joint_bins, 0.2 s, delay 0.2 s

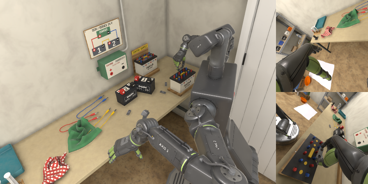R joints 100 100 -107 84 126 -80 -88, 306 -532 179, -1 0 -100, 40 92 0, 28, tips 15 17 124, 15 75 126, 6 45 64, -10 41 58, -22 41 52. L joints 60 118 -48 142 81 -64 52, 297 399 305, -1 1 -100, -96 -29 1, 96, tips 15 12 123, 21 -106 124, 4 -106 125, -13 -107 122, -28 -104 102. Torso joints 446. Base. Camera -21 816 1040, 37 -70 -61, -91 -40 -10

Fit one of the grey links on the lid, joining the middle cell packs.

126 129 125 128 129 132 126 35 128 128 128 128 128 128 128 128 128 128 128 128 128 128 128 128 128 128 128 128 128 128 255 128 128 128 128 128 128 128 128 128 128 128 128 128 128 128 128 128 128 128
